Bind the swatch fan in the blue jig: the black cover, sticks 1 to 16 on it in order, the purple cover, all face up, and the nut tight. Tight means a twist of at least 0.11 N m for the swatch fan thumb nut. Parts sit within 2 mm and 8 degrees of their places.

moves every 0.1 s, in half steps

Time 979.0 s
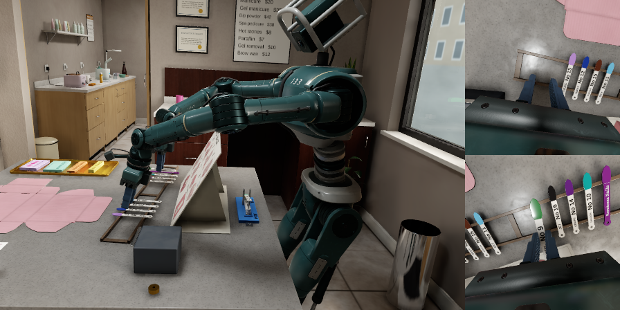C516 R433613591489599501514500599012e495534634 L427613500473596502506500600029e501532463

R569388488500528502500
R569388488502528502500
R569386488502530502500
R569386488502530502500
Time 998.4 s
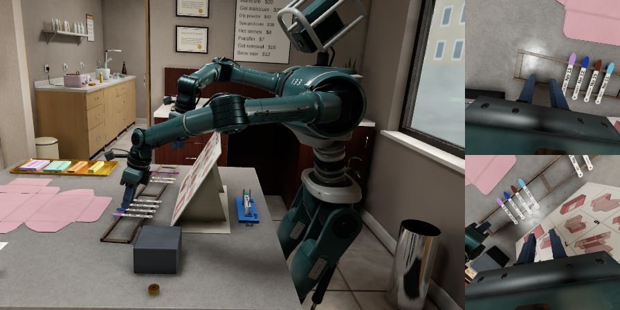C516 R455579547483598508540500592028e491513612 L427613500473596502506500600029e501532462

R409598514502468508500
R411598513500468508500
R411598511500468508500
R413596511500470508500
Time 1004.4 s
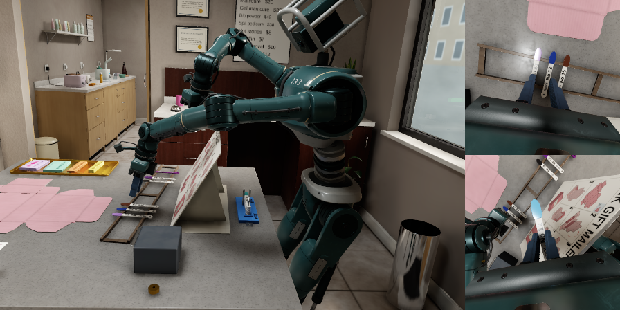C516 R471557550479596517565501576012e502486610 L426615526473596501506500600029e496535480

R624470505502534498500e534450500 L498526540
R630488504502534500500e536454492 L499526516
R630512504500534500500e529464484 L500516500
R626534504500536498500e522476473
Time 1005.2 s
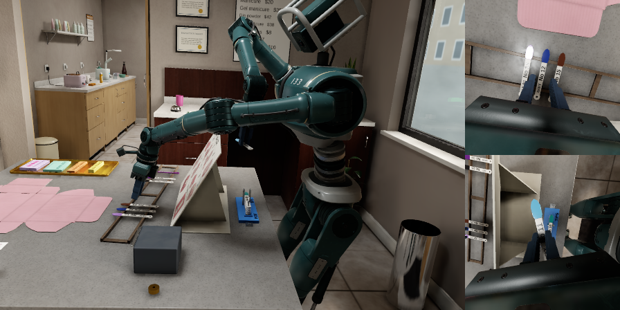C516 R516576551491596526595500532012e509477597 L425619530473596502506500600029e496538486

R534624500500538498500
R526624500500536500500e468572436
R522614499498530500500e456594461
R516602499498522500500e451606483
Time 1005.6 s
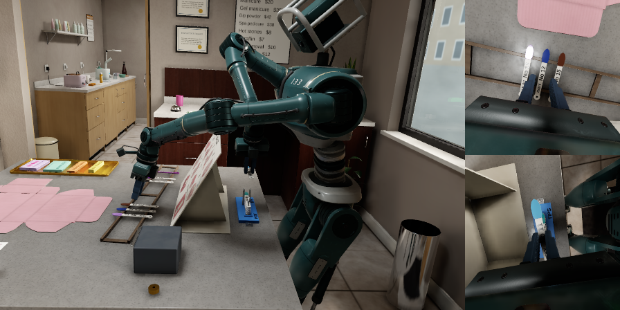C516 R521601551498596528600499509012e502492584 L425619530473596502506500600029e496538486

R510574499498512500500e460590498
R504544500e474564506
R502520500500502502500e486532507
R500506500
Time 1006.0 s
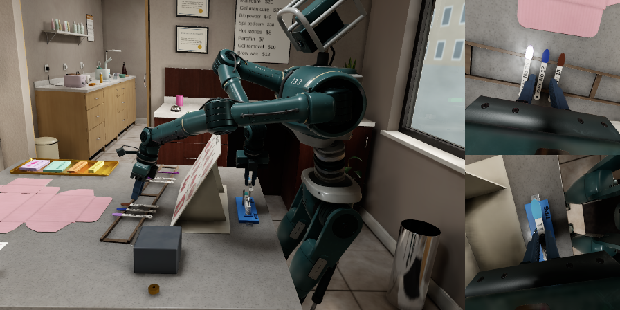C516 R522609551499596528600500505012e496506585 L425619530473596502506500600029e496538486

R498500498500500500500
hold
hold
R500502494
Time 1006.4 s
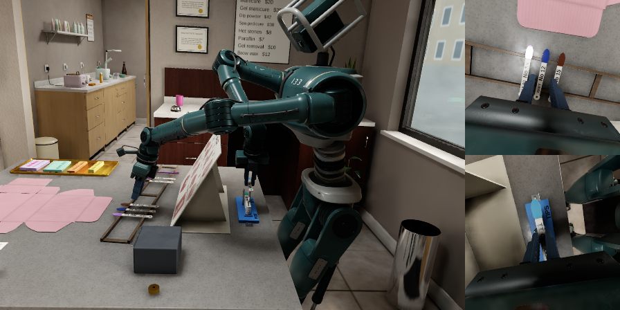C516 R521610551499596528600500505012e496507585 L425619530473596502506500600029e496538486

R497506486e494520500
R495510482e492528500
R493510484e492530502
R495510488e492526504
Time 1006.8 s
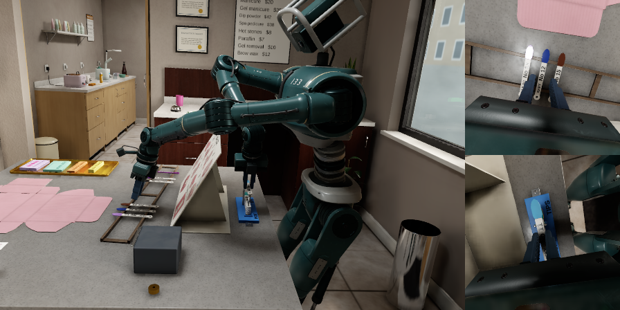C516 R520611547499596528600500505012e495512585 L425619530473596502506500600029e496538486

R498510492e492524506
R498508496e492522508
R500508498e494520506
R500508500
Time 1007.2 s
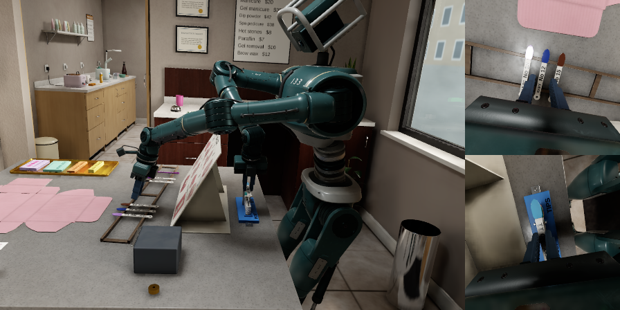C516 R520613547499596528600500505012e493516586 L425619530473596502506500600029e496538486

R500508500
R500508500
R500508500
R500510500e498512502
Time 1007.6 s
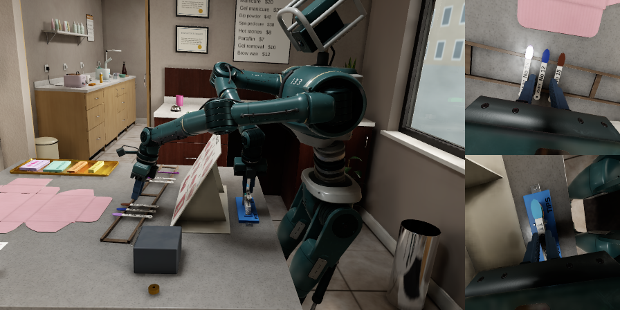C516 R520615547499596528600500505012e493518586 L425619530473596502506500600029e496538486

R500508500e496520506
R500506500
hold
hold
hold
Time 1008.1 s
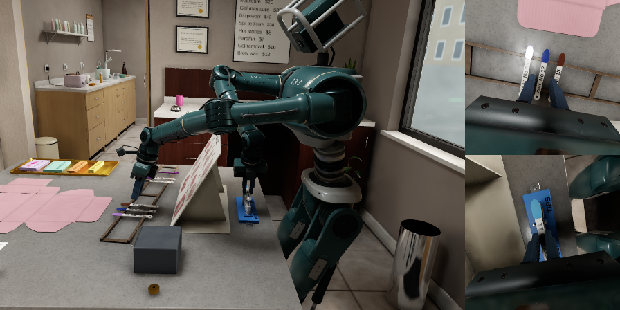C516 R520616547499596528600500505012e493521586 L425619530473596502506500600029e496538486

R502504498 L500508500
R502510498 L500516500
R500518500e498518500 L498532500
R500522500e496526504 L498544500
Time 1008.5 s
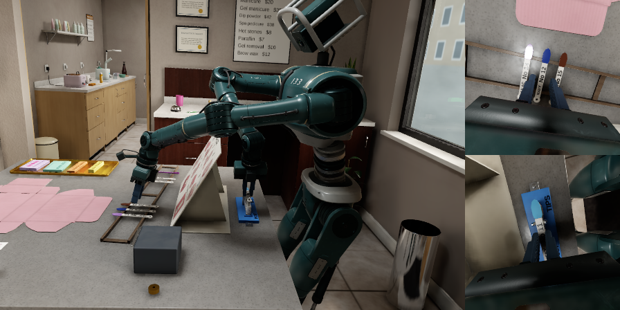C516 R520618546499596527600500505013e493522586 L425623530473596502506500600029e496541487

R500522500e496532506 L500548502
R500520500e496532506 L500544500
L498534500
R500512500500500500516 L498522500
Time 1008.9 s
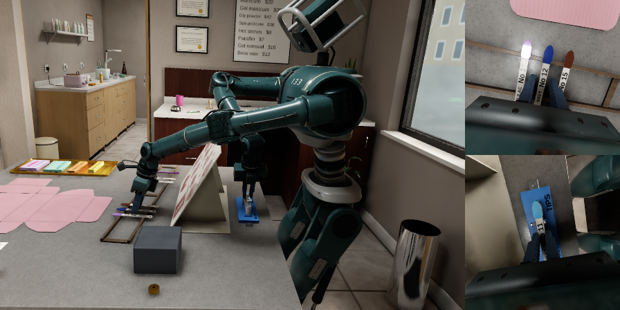C516 R520620546499596528600500505013e492527587 L425632530473596501506500600029e497547491

hold
hold
hold
L500500498500500500472
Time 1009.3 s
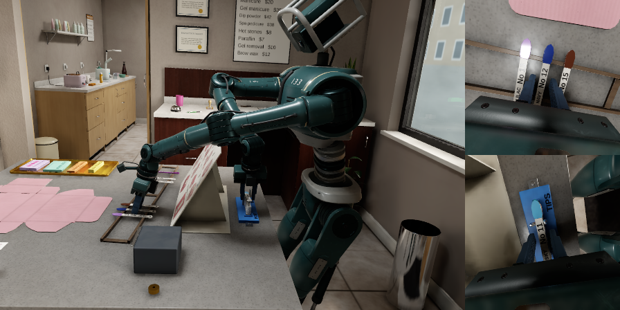C516 R520621546499596528600500504029e492528587 L425632530473596502506500600029e497548492

hold
hold
hold
hold
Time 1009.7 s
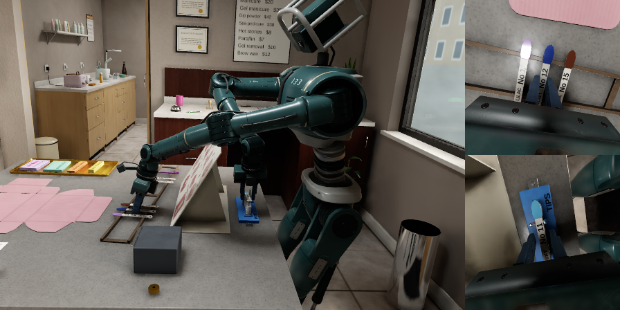C516 R520621546499596528600500505029e492528587 L425632530473596502506500600013e497548492

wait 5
R500498500
R500486500
R498468502 L500496500
R498438506500498500500 L500484502
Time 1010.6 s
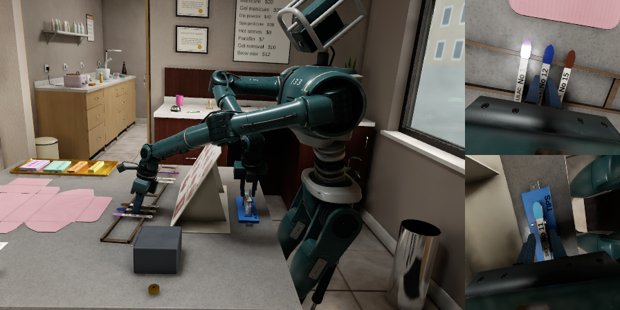C516 R520617547499596528600500505029e492526588 L425632530473596502506500600013e497548492

R499410512502496500500 L502466502
R498390526506488502500 L510434503500506502500
R496380540508478502500 L520406505500512502500
R495374548508474502500 L533382508500518502500
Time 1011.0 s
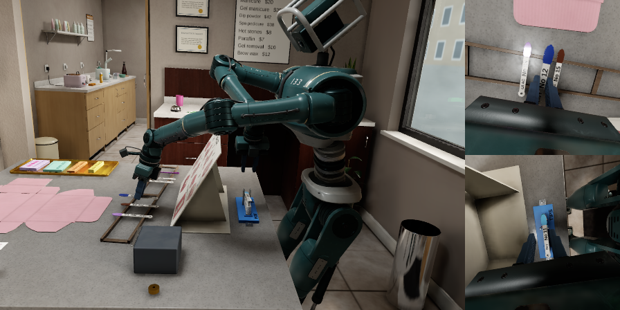C516 R520593553495595530599500516029e492511595 L428617531471596503512500599013e496538484

R489376553508472502500 L543374513502522504500
R473382556508466502500 L549372515502524504500
R453392557506460500500 L551374515500526504500e517418451
R430408560502454498500 L551372517500528504500e522416459
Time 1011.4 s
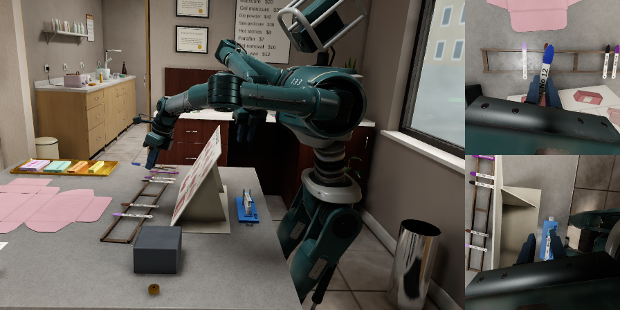C516 R513569564486594531591500541029e496496612 L438590534469595509529500596013e498521472

R410426562498452498500 L555374517500528502500
R393448557496450496500 L565380516500528500500
R383466553496448494500 L577388515502532500500
R381486553496448494500e528534594 L593404516500536500500
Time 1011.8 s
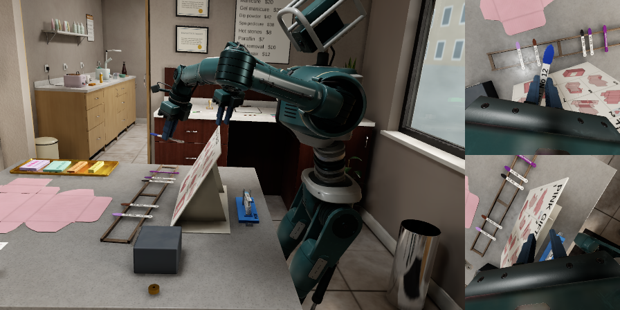C516 R491559576479596521571500570029e502497637 L452566537470594517549500587013e504507463

R381500555494450494500e529536582 L611420515500538498500
R383520555494454492500 L625442514498540496500
R387538555496456492500 L633462510498540494500
R395562552498462492500 L639484508496540494500e526482472
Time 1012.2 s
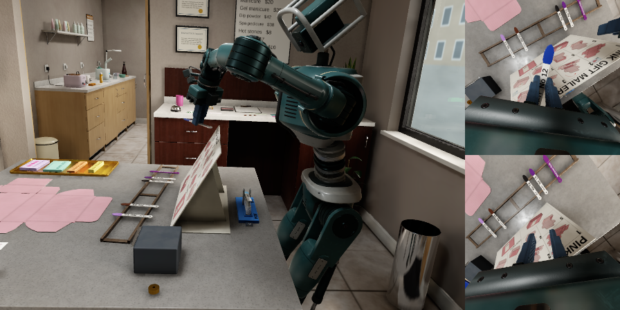C516 R467564589480597510545500590029e507506651 L478554539477595523571500571013e510500455

R405578552498468492500 L641500508496540494500e521484481
R415592549498472494500 L641512510494540494500e511490489
R421598547498476494500 L635526510494542494500e500496500
R424602543498478494500 L621554515496544494500e487508515
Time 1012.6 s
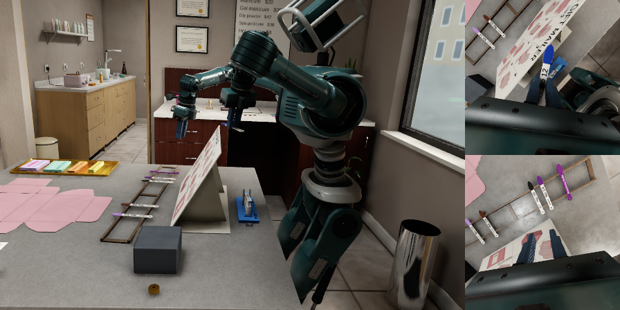C516 R450582599484599505527500596029e506517654 L507558541486596524588501547013e513497453

R424604543498478494500 L602582522496544496500
R425606545498478494500 L570608526498540498500
R425604545500478494500 L540624528500536498500
R434598538500480494500 L518632529502532498500
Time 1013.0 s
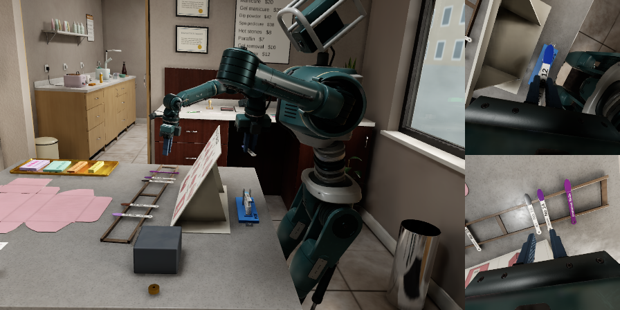C516 R435603609488599502512500599029e502528650 L520581546495597525598500521013e505506461

R448590529500484496500 L506632528502530500500e461584544
R469570516500490498500 L499624524504524500500e472576536
R486550505 L499610520502520500500e480572531
R496526498 L501582510
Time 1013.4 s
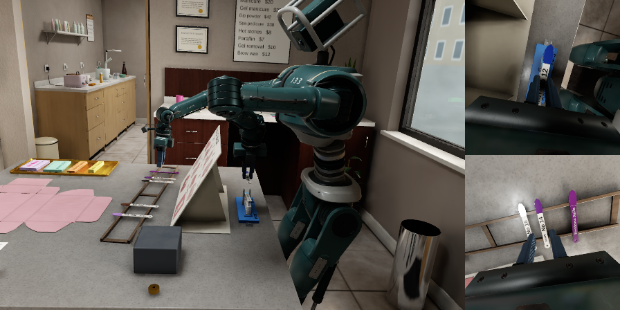C516 R429616613490600501506500600029e499536643 L520606551500596527600499504013e498523469

L500550504500504502500
L498522500
L498506500
hold
hold
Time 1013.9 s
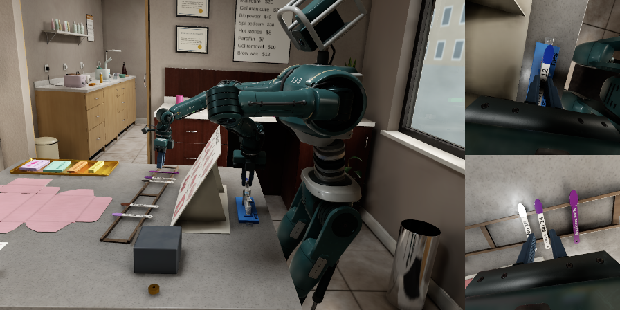C516 R429616613490599501506500600029e499537642 L520610551499596527600500503013e498528471

L502504496
L505508490
L507510486502498500500
L507510486
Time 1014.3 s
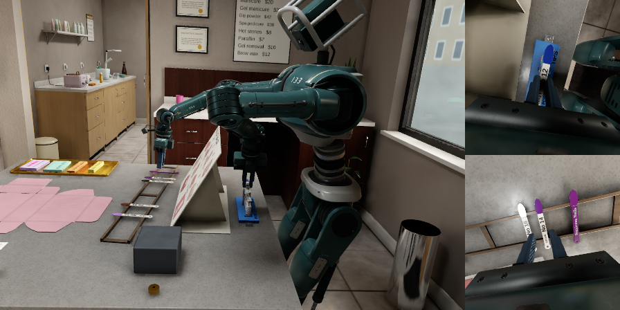C516 R429616613490599501506500600029e499537642 L521612549499596528600500504013e498529469

L505510488
L502508494
L500508498
L500508498
